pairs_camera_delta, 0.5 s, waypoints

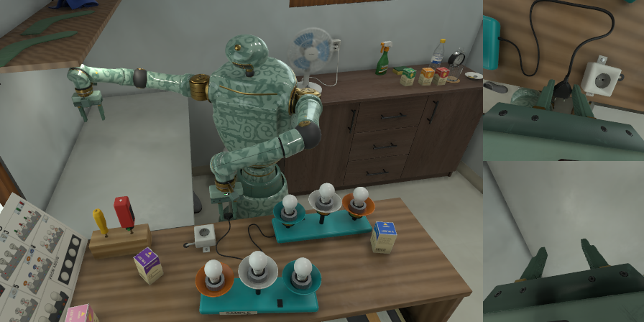R -663 -194 1478, 3 79 62, 99 -11 10, 66. L -47 193 1169, 5 88 47, -99 12 -11, 34. Base. Camera 949, -3 -79 -61

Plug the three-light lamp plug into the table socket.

R: position x=+0 y=+0 z=+0 | L: position x=-42 y=-12 z=-28 rotation rx=-33.7 ry=+4.0 rz=-4.4 grip=-34 | base forward=+0 left=+0 turn_left=+0.0
